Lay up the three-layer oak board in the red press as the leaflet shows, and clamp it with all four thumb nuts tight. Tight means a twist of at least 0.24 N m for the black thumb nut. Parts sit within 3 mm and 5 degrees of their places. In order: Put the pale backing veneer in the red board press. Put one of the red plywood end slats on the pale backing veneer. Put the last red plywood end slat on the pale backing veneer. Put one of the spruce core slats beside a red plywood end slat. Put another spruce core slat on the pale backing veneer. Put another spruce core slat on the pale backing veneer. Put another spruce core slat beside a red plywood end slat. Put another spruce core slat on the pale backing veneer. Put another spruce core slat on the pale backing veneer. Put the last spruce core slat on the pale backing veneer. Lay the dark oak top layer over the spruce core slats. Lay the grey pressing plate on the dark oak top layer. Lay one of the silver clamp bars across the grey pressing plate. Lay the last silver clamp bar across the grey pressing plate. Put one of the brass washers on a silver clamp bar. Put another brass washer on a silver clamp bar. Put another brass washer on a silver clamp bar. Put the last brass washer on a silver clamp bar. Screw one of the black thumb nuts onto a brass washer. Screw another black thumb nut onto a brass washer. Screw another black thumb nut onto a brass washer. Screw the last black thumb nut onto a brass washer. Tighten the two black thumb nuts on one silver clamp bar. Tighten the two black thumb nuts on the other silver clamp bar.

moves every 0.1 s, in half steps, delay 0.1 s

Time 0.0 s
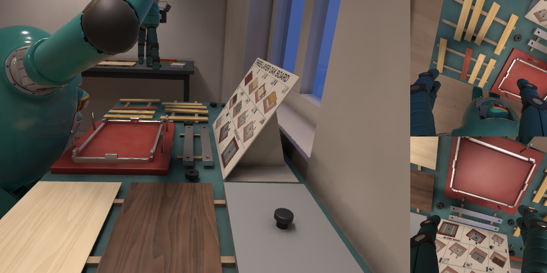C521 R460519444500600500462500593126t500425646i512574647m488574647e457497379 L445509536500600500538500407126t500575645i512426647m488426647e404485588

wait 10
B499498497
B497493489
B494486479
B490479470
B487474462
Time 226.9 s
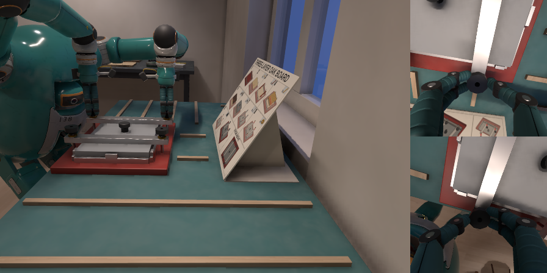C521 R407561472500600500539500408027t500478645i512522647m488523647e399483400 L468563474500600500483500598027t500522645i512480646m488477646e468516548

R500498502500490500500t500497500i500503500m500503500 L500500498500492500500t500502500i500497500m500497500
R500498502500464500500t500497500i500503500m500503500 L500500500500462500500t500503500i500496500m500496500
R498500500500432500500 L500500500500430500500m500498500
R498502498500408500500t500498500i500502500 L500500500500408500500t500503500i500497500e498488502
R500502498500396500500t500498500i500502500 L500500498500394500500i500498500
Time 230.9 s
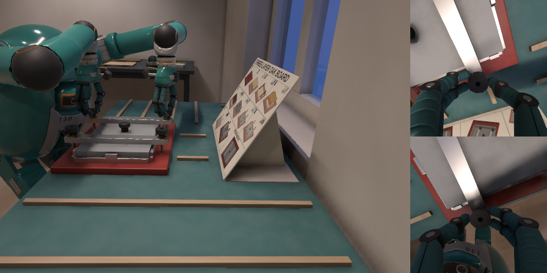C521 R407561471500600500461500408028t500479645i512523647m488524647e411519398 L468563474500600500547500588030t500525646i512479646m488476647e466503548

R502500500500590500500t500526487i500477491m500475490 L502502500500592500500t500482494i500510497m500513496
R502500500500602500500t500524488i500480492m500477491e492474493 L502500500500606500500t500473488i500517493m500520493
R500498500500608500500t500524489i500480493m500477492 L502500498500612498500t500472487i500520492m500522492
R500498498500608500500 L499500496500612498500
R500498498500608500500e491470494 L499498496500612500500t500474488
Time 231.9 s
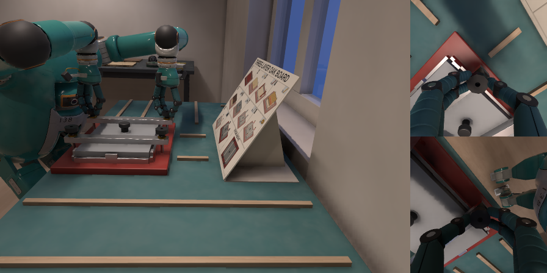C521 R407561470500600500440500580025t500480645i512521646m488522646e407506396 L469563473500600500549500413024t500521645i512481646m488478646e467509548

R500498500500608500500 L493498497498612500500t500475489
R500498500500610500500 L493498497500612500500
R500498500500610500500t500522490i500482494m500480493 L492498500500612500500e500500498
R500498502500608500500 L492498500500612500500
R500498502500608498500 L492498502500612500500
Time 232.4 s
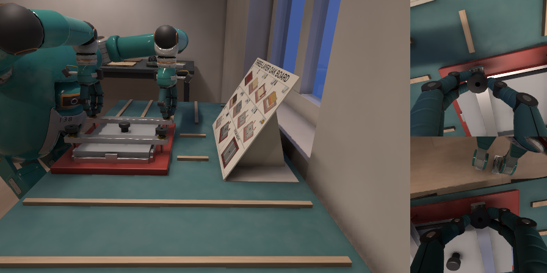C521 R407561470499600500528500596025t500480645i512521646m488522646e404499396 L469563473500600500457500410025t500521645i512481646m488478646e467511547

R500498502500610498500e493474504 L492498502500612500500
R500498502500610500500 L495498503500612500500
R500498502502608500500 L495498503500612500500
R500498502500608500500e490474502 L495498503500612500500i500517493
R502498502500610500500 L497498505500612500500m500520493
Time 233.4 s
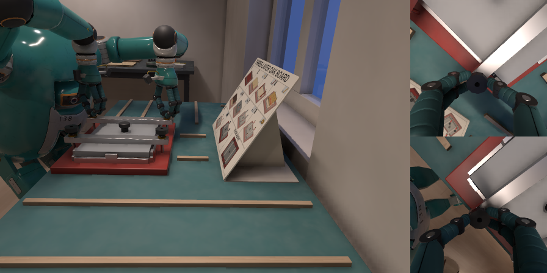C521 R407562471500600500571500429025t500479645i512520646m488522646e400486399 L468563474500600500445500584024t500521645i512480646m488478646e468516548

R502498500500582500500e489478506 L502500502500582500500
R502498500500548500500 L502498502502548500500
Lt500478490i500517494
R502498500500502500500 L500500500500504500500
hold
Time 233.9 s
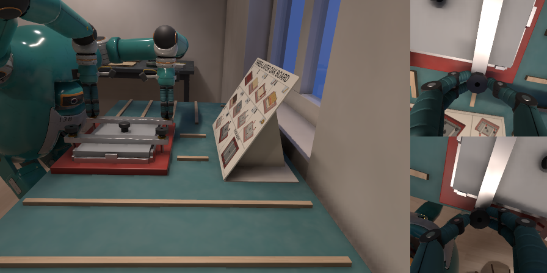C521 R407562471500600500538500408025t500479645i512520646m488522646e399484399 L468563474500600500482500598025t500521645i512480646m488478646e468516548

Lt500483494i500512496m500516495
Rt500517493i500488496m500485495 Lt500489496i500508498m500511497
R500498502500498500500t500506498i500496499m500495499 L500498500500498500500t500496499i500503499m500504499
Rt500499500i500501500m500501500 L500498498t500501500i500499500m500499500
R500498502500496500500t500498500i500502500m500502500 L500498498500498500500t500501500i500498500m500498500
R500498502500490500500t500497500i500503500m500503500 L500500498500492500500t500502500i500497500m500497500e499494496
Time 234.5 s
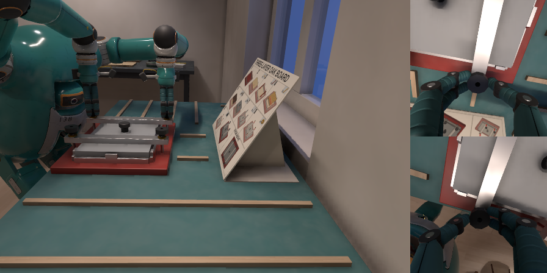C521 R407561472500600500540500408029t500477645i512522647m488524647e399484399 L468563474500600500481500598029t500523646i512479646m488476647e468516548

R498500500500464500500t500496500i500504500m500503500 L500500498500462500500t500503500i500496500m500496500e498490502
R498500500500432500500t500496500i500504500m500503500 L500500500500430500500t500505500i500496500m500497500
R498502498500410500500t500497500 L500500500500408500500i500496500
R500502498500398500500m500501500 L500502500500394502500t500502500
R500500498500392498500 L500500498500390500500
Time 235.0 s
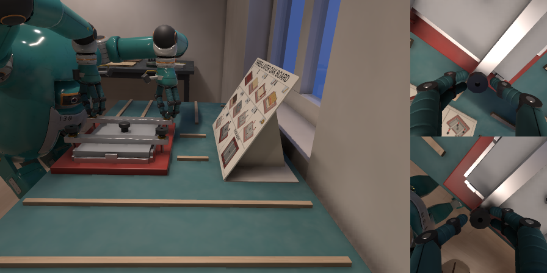C521 R407561472500600500592500461038t500472645i512527647m488528647e401488398 L468563474500600500417500556039t500528646i512473646m488473647e467515547

R500500500500390498500 L498500498500390500500
R500500500498390500500e509522496 L498500498500388500500
R500500500498392500500 L500500500500388500500e500492500
R500500498500392500500 L502500500498388500500
R500500498500390500500e505518493 L502498498498388500500
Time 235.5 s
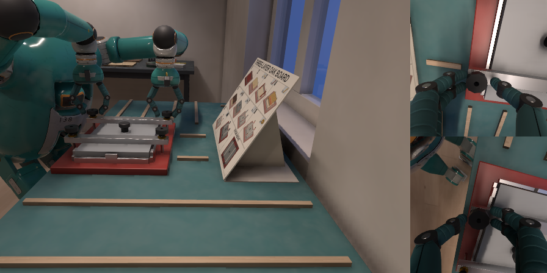C521 R407561471500600500580500560038t500472645i512527647m488528647e403495397 L468563473500600500411500455039t500528646i512473646m488473647e467513547

R502500500500390500500 L500500498500388500500
R502500500500392500500 L500500500500388500500
R500502500500392500500 L500502500500388502500
R500500500500390498500 L502498500500388502500
R500500500500390498500 L502498500500388500500
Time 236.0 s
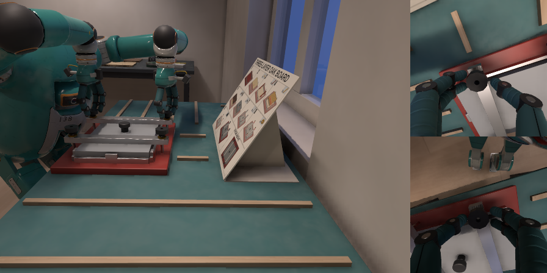C521 R407561471500600500499500600038t500472645i512527647m488528647e405502396 L468563473499600500486500401039t500528646i512473646m488473647e467511547

R502500500498392500500e509518502 L502500500500388500500e498484500
R502500502498392500500 L502500502500388500500
R500500502500390500500 L502500502500388500500
R500502502500390500500 L500500500500388500500
R500500502500392500500 L500500500500390500500
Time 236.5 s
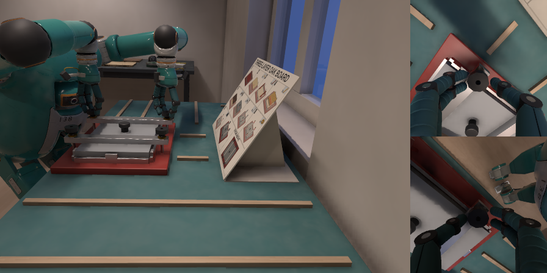C521 R407561471500600500413500550038t500472645i512527647m488528647e408508396 L468563473500600500580500440039t500528646i512473646m488473647e467508548

R500500502500392500500e507518503 L500500502500390500500
R500500502500390498500 L500500502500388500500
R500500500500390498500 L500500500500388500500
R498502500500392500500 L498502500500388500500
R498500502500392500500 L498498500498388500500
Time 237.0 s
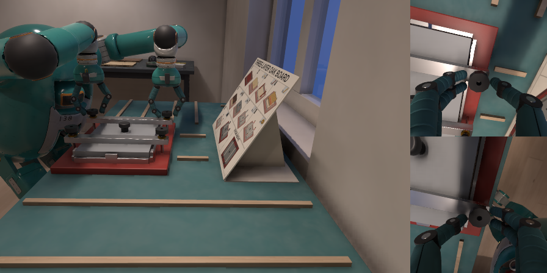C521 R407561472500600500413500451038t500472645i512527647m488528647e410515397 L468563473500600500592500540039t500528646i512473646m488473647e466506548

R500500502500392500500 L498498502498390500500
R500500500500402500500 L500500502500400502500e496484501
R500500500500418500500 L500500500500416502500
R498500500500452498500 L500500500500450500500
hold
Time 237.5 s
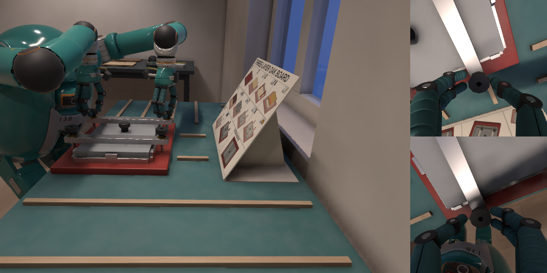C521 R407561472500600500474500403038t500472645i512527647m488528647e412521399 L468563474500600500533500594039t500528646i512473646m488473647e465503548

R500500500500498500500
hold
hold
R502500500500502500500t500504501i500495500m500495500 L500500502500502500500t500495500i500503501m500505500
R502500498500504500500m500494500 L500500502500504500500i500504501
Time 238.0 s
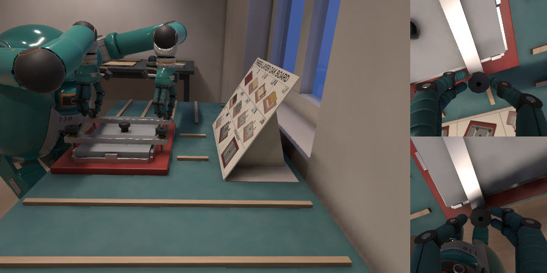C521 R407561472500600500475500403037t500473645i512526647m488527647e411521399 L468563474500600500533500594037t500527646i512473646m488473647e465503548

R502500498500506500500t500505500i500495500m500494500 L500500502500506500500t500495500i500505500m500505500
R502500500500512500500t500506500i500494500m500499500 L500500500500512500500t500495500i500506500m500505500
R502500500500538500500t500502499i500499499m500498499e496482499 L500500500500538500500t500499500i500501500m500501500
R502500500500568500500t500511496i500492497m500490497 L502500500500568500500t500490497i500507498m500508498
R500500500500590500500t500520491i500485494m500481493 L502500500500592500500t500482493i500512495m500514495
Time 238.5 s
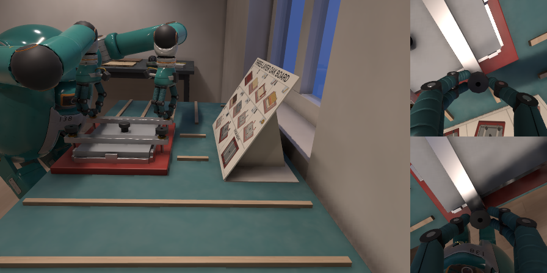C521 R408561471500600500447500415027t500478645i512522646m488524647e410518398 L468563474500600500560500580028t500523646i512479647m488477647e466504549

R500500500500602500500t500524489i500481493m500477492 L500500498500606500500t500484494i500511496m500512496
R500498500500608500500t500524489i500481493m500477492 L500500498500610500500t500484493i500511496m500514495
R500498500500610500500t500525488i500480493m500476491e492472493 L500500498500612498500t500483493
R500498500502608500500i500481493 L499500496500612498500t500481492i500513496m500516495
R500498500502608500500 L497498497500612500500t500478490i500515494m500518493
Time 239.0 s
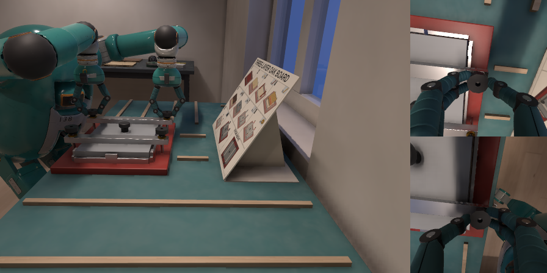C521 R408562471500600500400500509024t500480645i512520646m488523646e409512396 L469564474500600500598500479025t500522645i512480646m488478646e467508548

R500498500500610500500t500524489e491470498 L497498497500612500500t500476489i500517494m500520493
R500498500500608500500 L497500497500612500500
R500498502500608500500 L495498497500612500500t500476489
R500498500500610500500 L495498497500612500500
R500498500500610500500e489470498 L495498497500612500500
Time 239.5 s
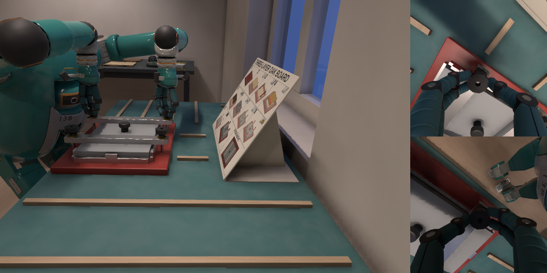C521 R407562470499600500448500585024t500480645i512520646m488523646e406506396 L469564473500600501540501408025t500521645i512480646m488478646e467510548

R500498502500608498500 L496498499498612500500e500500502
R500498502500608498500 L494498499498612500500
R502498500502610500500 L494498499500612500500
R502498500502610500500 L494498501500612500500
R502498502500608498500 L494498501500612500500
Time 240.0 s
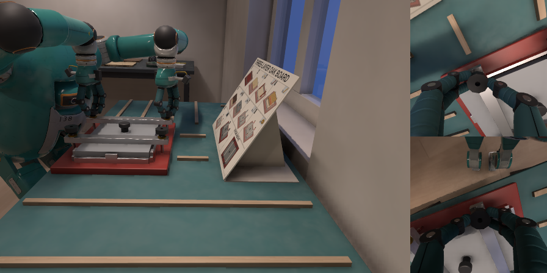C521 R407562471500600501547500588024t500480645i512520646m488522646e404499395 L468564473500600500439500421025t500521645i512480646m488478646e467512547

R502498502498608500500e493470506 L494498501500612500500
R502498500500610500500 L497498503500612500500
R502498500500610498500 L497498503500612500500
R502498500500608500500 L497498503500612500500
R502498500500608500500e491474504 L497498503500612500500
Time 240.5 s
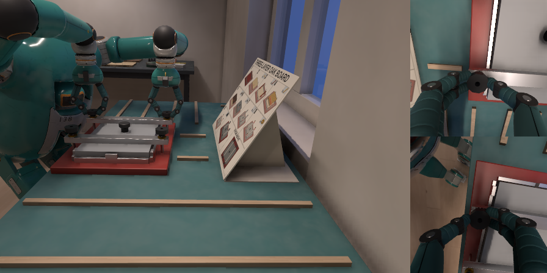C521 R406562471500600500600500505024t500480645i512520646m488522646e402493397 L468564473501600500401501515025t500521645i512480646m488478647e467514548

R502498500500610500500 L498498502500612500500
R502498500500610500500 L498498502502612500500
R502498500500608500500e489474506 L500498502502610500500
R502498498500598500500i500483494m500478492 L500498502500600502500e500498502
R502498498500582500500 L500498502500584500500t500479491i500515495m500519493
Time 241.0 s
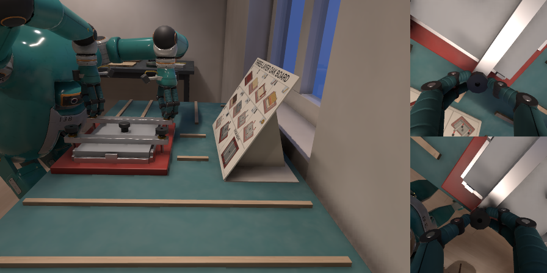C521 R407562472500600500558500418024t500479645i512520646m488522646e400486399 L468564474500600500461500592025t500521645i512480646m488478647e468516548

R502498498500548500500 L500498500500548500500t500483493i500512496m500516494
L500498500502516500500t500484494i500511497m500515495
hold
L500498500500500500500m500516494
Rt500519493i500487496m500483495 Lt500487495i500509497m500512496
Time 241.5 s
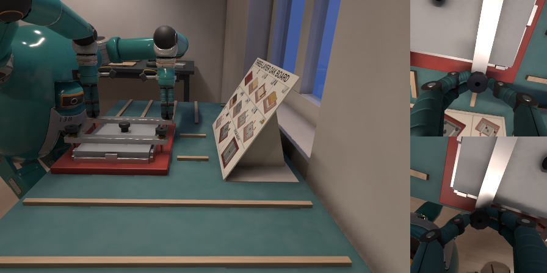C521 R407562472500600501539500408025t500479645i512520646m488522646e400485399 L468564474500600500482500598026t500521645i512480646m488478647e468516548

R500498500t500506498i500495499m500494499 Lt500496499i500503499m500504499
Rt500499500i500501500m500501500 L500498498500498500500t500501500i500499500m500499500
R498498500500496500500t500498500i500502500m500502500 Lt500502500i500498500m500498500
R498498502500490500500t500497500i500503500m500503500 L498498498500492500500t500503500i500497500m500497500
R498500500498464500500t500497500i500504500m500503500 L498500498500462500500t500503500i500496500m500496500
